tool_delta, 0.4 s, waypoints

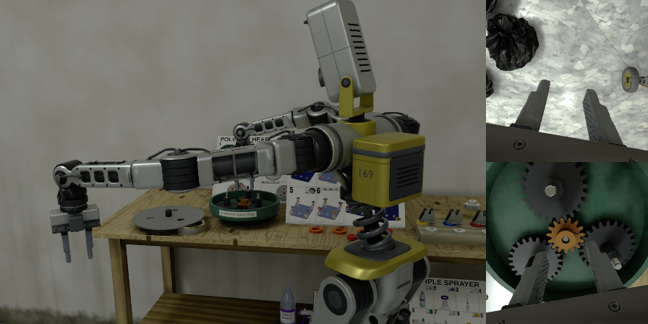R -8 461 1701, 0 100 0, 98 0 -20, 45. L -424 463 1098, 0 100 0, 91 0 40, 40. Base. Camera 594, -1 21 98, 100 3 0

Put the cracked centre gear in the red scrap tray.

R500498552500500504501 L500500500500500500500 B500500500
